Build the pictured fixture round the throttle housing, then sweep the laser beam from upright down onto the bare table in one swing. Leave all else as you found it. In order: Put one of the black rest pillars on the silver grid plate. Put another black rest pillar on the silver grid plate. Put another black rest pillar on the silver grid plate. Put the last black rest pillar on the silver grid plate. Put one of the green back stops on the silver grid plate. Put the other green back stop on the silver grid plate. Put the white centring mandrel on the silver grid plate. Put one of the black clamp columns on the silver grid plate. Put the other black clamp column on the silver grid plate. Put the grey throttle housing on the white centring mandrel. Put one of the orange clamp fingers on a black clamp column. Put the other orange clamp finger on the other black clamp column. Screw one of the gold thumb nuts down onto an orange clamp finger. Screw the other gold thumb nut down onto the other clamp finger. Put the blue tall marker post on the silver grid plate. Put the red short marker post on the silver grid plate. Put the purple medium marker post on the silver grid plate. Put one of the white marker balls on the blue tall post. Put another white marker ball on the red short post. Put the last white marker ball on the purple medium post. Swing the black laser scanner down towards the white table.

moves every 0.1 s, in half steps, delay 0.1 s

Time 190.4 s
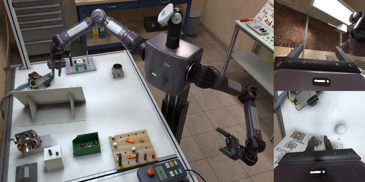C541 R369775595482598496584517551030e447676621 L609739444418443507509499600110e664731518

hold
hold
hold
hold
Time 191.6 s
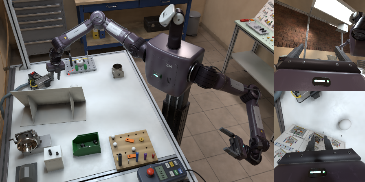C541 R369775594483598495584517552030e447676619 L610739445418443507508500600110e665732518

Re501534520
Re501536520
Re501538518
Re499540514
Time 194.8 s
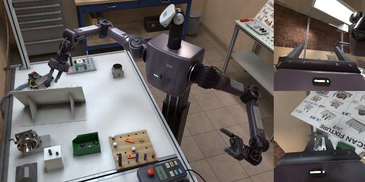C541 R384741540459581458576556533034e450697630 L610739444418443507508500600110e665732518

R571524388491498477500
R575532392498498476500
R578536399501498476500e453524417
R582540405505500476500e458520409
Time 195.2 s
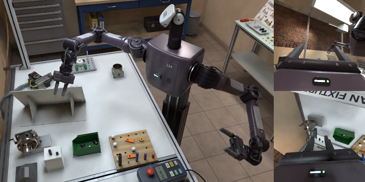C541 R400747515475586455585542532034e440702615 L610739444418443507508500600110e665731518

R586542409509500479500e462514399
R590540411511500479500e468500396
R592538414513502481500e476482396
R593540418515502483500e485468391 Le500498496
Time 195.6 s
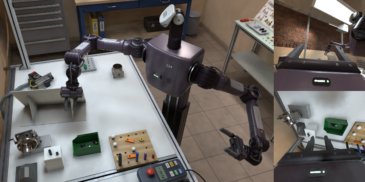C541 R420757495489592463591525534034e434702593 L610739444418443507508500600110e665731518

R597540422517502485500e495462387
R599540424517502487500e505456384
R601540428517502489500e520448377
R602538434519504491500e534448374
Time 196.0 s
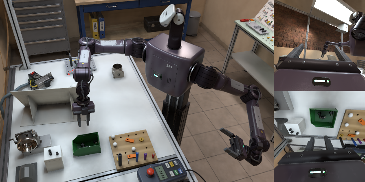C541 R441766478498597476593511535034e435693567 L610739444418443507508500600110e665732518

R604536438518504493500e546458375
R606538442518504495500e558474377
R608540447516504497500e567492382
R607540451514504499500e571510394
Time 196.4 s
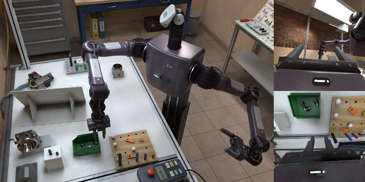C541 R465775464501600490594502533034e447686541 L610739444418443507508500600110e665732518

R603536456510504499500e570520410
R590530466508504499500
R562526478506502500500
R535522490
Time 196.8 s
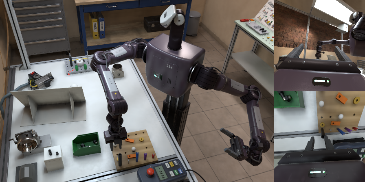C541 R484782456501600498595500530034e461691525 L610739444418443507508500600110e665732519

R516522499502500500500
R504520502504500500500
hold
R502502502
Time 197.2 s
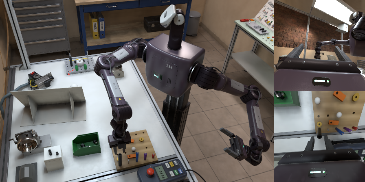C541 R486786455500600500595500530034e463693522 L610739444418443507508500600110e665732519

hold
R500498504
hold
hold
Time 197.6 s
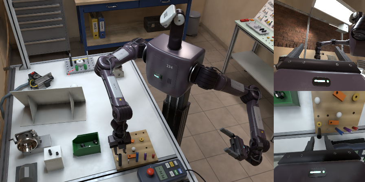C541 R486787455500600500595500530034e464693522 L610739444418443507508500600110e665732518

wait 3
R498500504
R498500506
hold
R500498504
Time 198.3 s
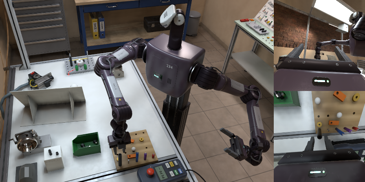C541 R486787455500600500595500530034e463693522 L610739444418443507508500600110e665732518

hold
R500500502
R500514502
R502532502500502502500
R502552502
R502562502
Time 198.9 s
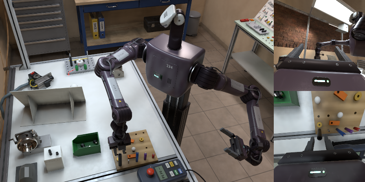C541 R486792455500600500596500530034e465697521 L610739444418443507508500600110e665732518

R500554502
R500538502
R500518502
R500504504
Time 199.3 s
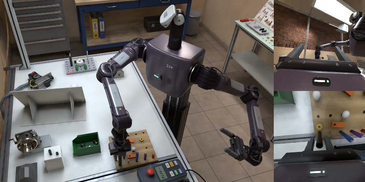C541 R486802455500600500596500530034e466703520 L610739444418443507508500600110e665732519

hold
hold
hold
R500498502500500500476
hold
